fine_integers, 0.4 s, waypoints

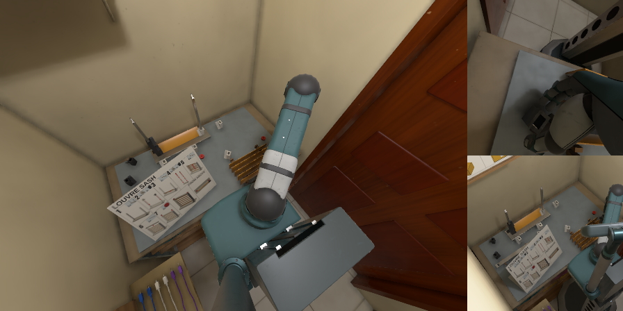R 387 -398 850, 50 -19 -84, -76 37 -54, 51, tips 15 14 124, 24 80 125, 7 80 125. Base. Camera -1 140 1695, 45 -25 -86, -49 -87 0
38673,-39821,84985,-14678,23032,-6395,5111,1484,1364,12421,2369,7984,12546,651,7965,12500,0,0,0

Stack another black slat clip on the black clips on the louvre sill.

38965,-39536,83038,-14754,22961,-6387,4426,1484,1964,12421,2369,7384,12546,651,7365,12500,52,0,-8
